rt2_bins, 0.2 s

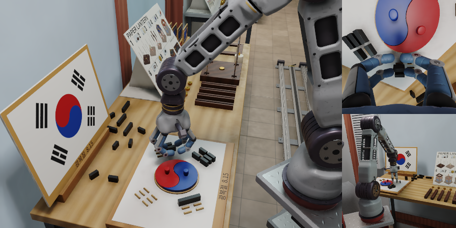R 647 -254 45, 0 1 -100, 98 -17 0, 9, tips 18 -16 129, 18 10 129, -18 18 131, -18 -19 131. Base. Camera 1004 362 666, -41 -72 -57, -87 49 0

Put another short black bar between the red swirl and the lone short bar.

0 129 128 126 128 128 128 236 128 128 128 128 128 128 128 128 128 128 128 128 128 128 128
